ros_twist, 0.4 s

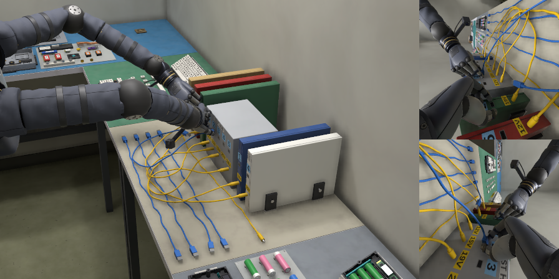R 707 47 133, 73 14 -67, -13 99 6, 0, tips 20 38 124, 15 60 126, 6 45 62, -10 43 56, -22 41 51. L 709 177 133, 71 -8 -70, 10 100 -2, 9, tips 15 -28 124, 16 -62 124, 6 -43 72, -10 -40 65, -22 -40 57. Base. Camera 167 -1375 983, 30 81 -50, 94 -35 1

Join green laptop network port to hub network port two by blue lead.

right_twist: {linear: {x: 0.000, y: 0.000, z: 0.000}, angular: {x: 0.00, y: 0.00, z: 0.00}}
right_gripper: {position: 0.000}
right_thumb: {thumb_x: 0.000, thumb_y: 0.000, thumb_z: 0.000}
right_index: {index_x: 0.000, index_y: 0.000, index_z: 0.000}
right_middle: {middle_x: 0.000, middle_y: 0.000, middle_z: 0.000}
right_ring: {ring_x: 0.000, ring_y: 0.000, ring_z: 0.000}
right_little: {little_x: 0.000, little_y: 0.000, little_z: 0.000}
left_twist: {linear: {x: -0.069, y: -0.008, z: -0.012}, angular: {x: 0.04, y: -0.16, z: 0.22}}
left_gripper: {position: 0.011}
left_thumb: {thumb_x: 0.000, thumb_y: 0.000, thumb_z: 0.000}
left_index: {index_x: 0.000, index_y: 0.006, index_z: -0.001}
left_middle: {middle_x: 0.000, middle_y: 0.000, middle_z: 0.000}
left_ring: {ring_x: 0.000, ring_y: 0.000, ring_z: 0.000}
left_little: {little_x: 0.000, little_y: 0.000, little_z: 0.000}
cmd_vel: {linear: {x: 0.000, y: 0.000}, angular: {z: 0.000}}
